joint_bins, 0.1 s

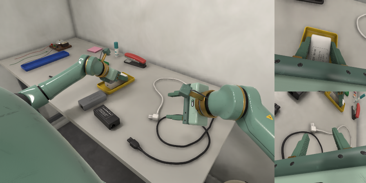R joints 63 41 -54 111 -119 60 -87, 548 -50 108, 30 77 -57, 69 23 68, 60. L joints 54 30 -30 77 -155 58 -12, 740 271 27, 76 -22 -61, -27 -96 1, 48. Torso joints 215. Camera 122 -162 475, 71 40 -58, 48 -88 -2

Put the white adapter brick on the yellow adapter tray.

128 128 128 128 128 128 128 139 128 128 128 128 128 128 128 146 128
